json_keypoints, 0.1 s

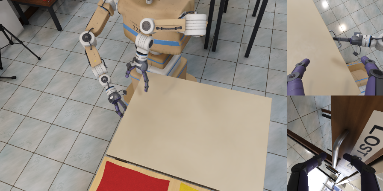R 566 114 678, 42 81 -42, -11 50 86, 39, tips 0 -29 146, 0 27 147. L 457 150 885, 37 -8 -93, -22 -97 0, 124, tips 0 70 146, 0 -70 147. Base. Camera 1071 687 1894, -45 -37 -81, -53 85 -9
{"right": {"points": [515.3, 17.4, 728.2, 569.1, 99.4, 653.1, 562.7, 128.7, 703.4], "thumb": [0.0, -28.6, 146.2], "index": [0.0, 26.6, 146.7]}, "left": {"points": [413.3, 160.1, 995.9, 441.2, 80.0, 884.6, 473.4, 220.3, 884.8], "thumb": [0.0, 70.5, 146.3], "index": [0.0, -70.0, 146.7]}, "base": [0.0, 0.0, 0.000]}

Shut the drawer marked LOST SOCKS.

{"right": {"points": [508.5, 2.4, 736.3, 562.4, 84.2, 660.8, 555.9, 114.1, 712.1], "thumb": [0.0, -28.5, 145.9], "index": [0.0, 27.6, 147.0]}, "left": {"points": [413.0, 159.9, 996.1, 440.9, 79.9, 884.7, 473.2, 220.3, 885.1], "index": [0.0, -69.7, 146.8]}, "base": [0.0, -0.1, 0.000]}
